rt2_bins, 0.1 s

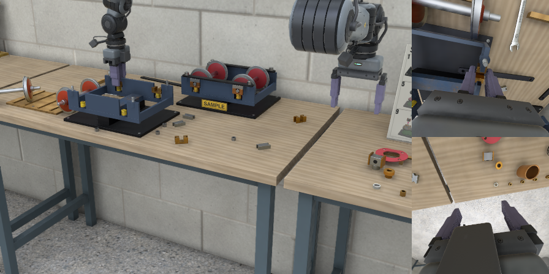R 160 -247 210, 0 0 -100, 0 -100 0, 94. L 363 631 92, 0 0 -100, 100 0 0, 25. Base. Camera -1078 -502 638, 81 44 -39, 48 -88 0

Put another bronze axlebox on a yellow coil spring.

0 128 128 128 128 128 128 0 128 128 128 128 128 128 162 128 128 128
